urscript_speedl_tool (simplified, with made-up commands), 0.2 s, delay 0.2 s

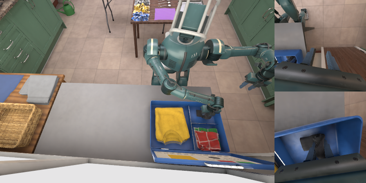R 466 916 276, 10 100 -1, 99 -10 -5, 23. L 688 752 402, -2 100 -1, 95 1 -32, 41. Base. Camera 1725, -4 89 46, 100 5 0

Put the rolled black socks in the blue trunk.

right: speedl(in_tool([-0.002, 0.010, 0.001, -0.09, 0.01, 0.00]), a=5)
right: rq_move(234)
left: speedl(in_tool([0.000, 0.000, 0.000, 0.00, 0.00, 0.00]), a=5)
left: rq_move(159)
set_base([0.000, 0.000, 0.00])
